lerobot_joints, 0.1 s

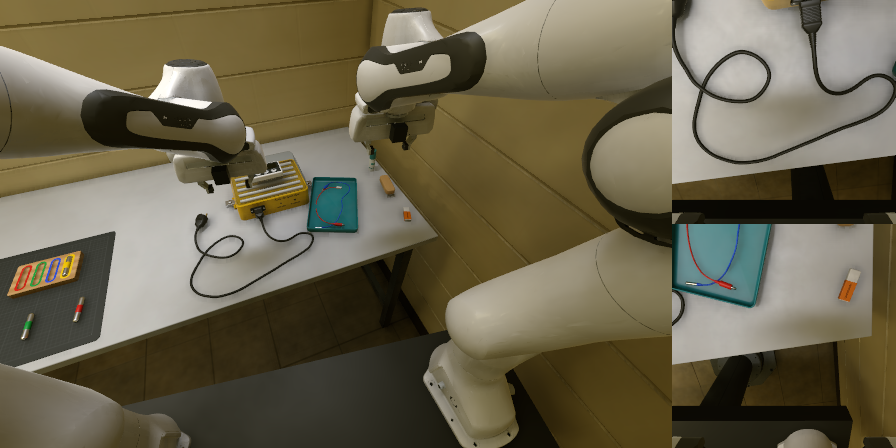R joints 4 -18 5 133 2 65 8, 507 -287 1105, 0 0 -100, 0 -100 0, 80. L joints 23 -3 5 126 0 57 27, 521 118 1044, 0 0 -100, 0 -100 0, 80. Camera -87 -17 1514, 66 -15 -74, -22 -98 0
{"right_j1.pos": 4.3, "right_j2.pos": -17.9, "right_j3.pos": 4.7, "right_j4.pos": 132.7, "right_j5.pos": 1.6, "right_j6.pos": 65.2, "right_j7.pos": 8.1, "right_grip.pos": 100, "left_j1.pos": 23.0, "left_j2.pos": -2.9, "left_j3.pos": 4.7, "left_j4.pos": 126.2, "left_j5.pos": 0.3, "left_j6.pos": 56.8, "left_j7.pos": 27.5, "left_grip.pos": 100}

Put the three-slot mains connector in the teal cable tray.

{"right_j1.pos": 4.2, "right_j2.pos": -20.1, "right_j3.pos": 4.4, "right_j4.pos": 132.1, "right_j5.pos": 1.6, "right_j6.pos": 68.0, "right_j7.pos": 7.8, "right_grip.pos": 100, "left_j1.pos": 23.2, "left_j2.pos": -0.6, "left_j3.pos": 5.3, "left_j4.pos": 127.7, "left_j5.pos": -2.4, "left_j6.pos": 49.9, "left_j7.pos": 31.0, "left_grip.pos": 89}
